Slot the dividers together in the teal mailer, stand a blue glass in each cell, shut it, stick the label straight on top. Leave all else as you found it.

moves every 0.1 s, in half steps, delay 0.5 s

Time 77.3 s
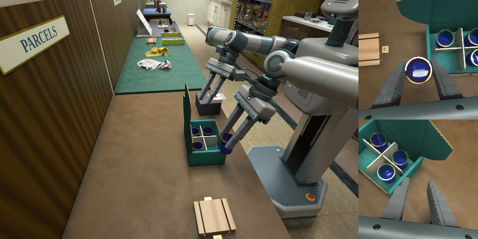C537 R526602423455582466438498578035e553560530 L536603362459591493485501599047e621543304

R492470573501452497500
R493472570501454497500
R496478553501468497500
L503498501
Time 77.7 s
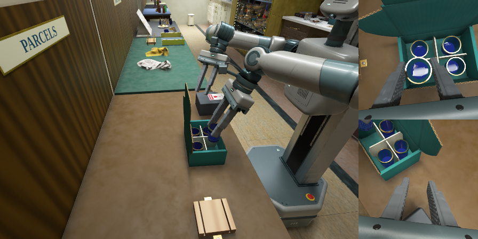C537 R524598434467584456419499558035e556562545 L529605376458591496493501600047e610540312

hold
hold
R503498501
hold
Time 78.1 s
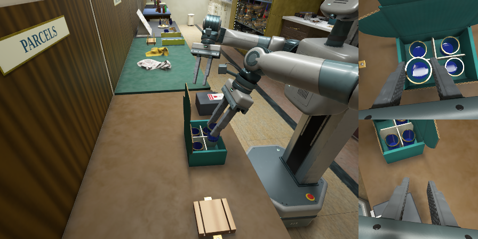C537 R523593446481584450406500535035e560565556 L529605377457590497493500600047e609540312

hold
hold
R503500501 L502498499
hold
